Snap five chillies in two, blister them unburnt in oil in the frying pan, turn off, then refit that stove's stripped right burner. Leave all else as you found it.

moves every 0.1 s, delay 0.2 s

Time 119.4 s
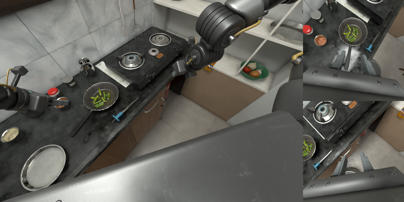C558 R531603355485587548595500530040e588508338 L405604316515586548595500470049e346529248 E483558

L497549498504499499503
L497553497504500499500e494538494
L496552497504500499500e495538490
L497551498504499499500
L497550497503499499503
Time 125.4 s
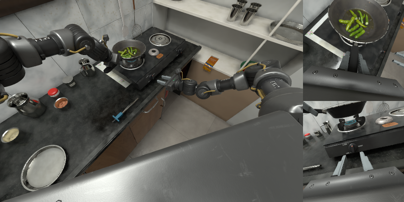C558 R512650389427533560563500578040e606584331 L449622396519580556595500468024e402547308 E483558

L500498500504501498500
hold
hold
hold
hold
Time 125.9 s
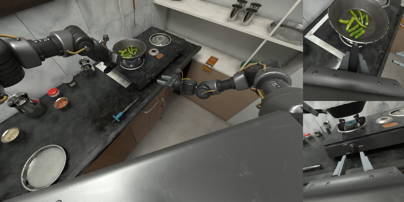C558 R512650389427533560563500578040e606584332 L449622396521579557594500467024e401547308 E483558

L500497500504500499500
R500499498 L501496500
hold
hold
hold
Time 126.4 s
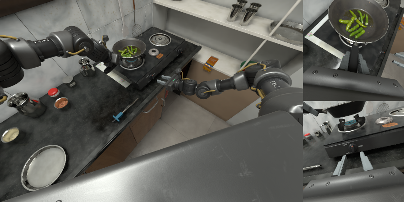C558 R512650388427533560563500578040e607584331 L449622396521578558594500467024e400547308 E483558

hold
hold
hold
hold
hold
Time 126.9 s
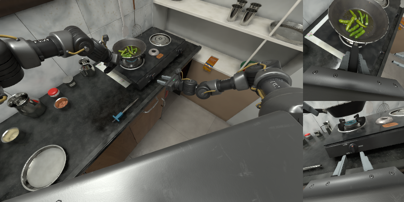C558 R512650388427533560563500578040e607584331 L449622396521579558594500467024e400547308 E483558

hold
hold
hold
hold
hold
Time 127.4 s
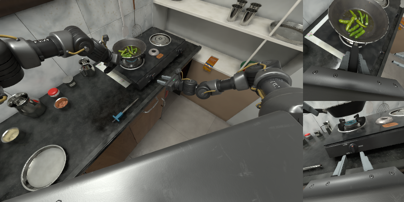C558 R512650388427533560563500578040e607584331 L449622396521579558594500467024e400547308 E483558

hold
hold
hold
hold
hold
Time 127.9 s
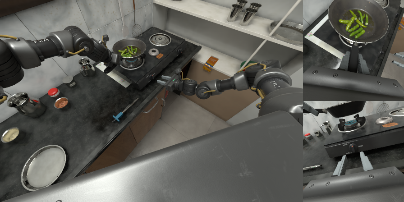C558 R512650388427533560563500578040e607584331 L449622396521579558594500467024e400547308 E483558

hold
hold
hold
hold
hold
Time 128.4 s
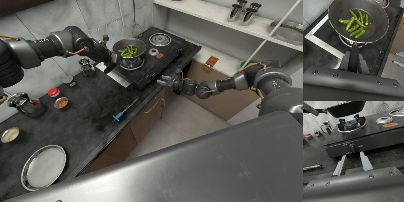C558 R512650388427533560563500578040e607584331 L449622396521579558594500467024e400547308 E483558

hold
hold
hold
hold
hold
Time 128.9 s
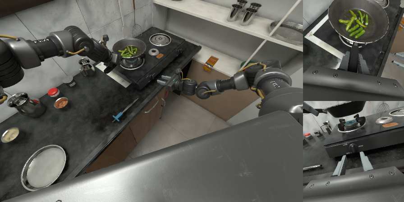C558 R512650388427533560563500578040e607584331 L449622396521579558594500467024e400547308 E483558

hold
hold
hold
hold
hold
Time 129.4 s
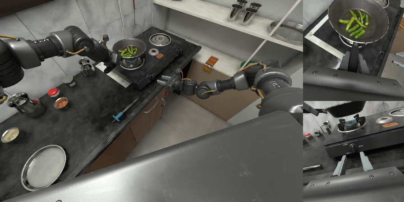C558 R512650388427533560563500578040e607584331 L449622396521579558594500467024e400547308 E483558

hold
hold
hold
hold
hold
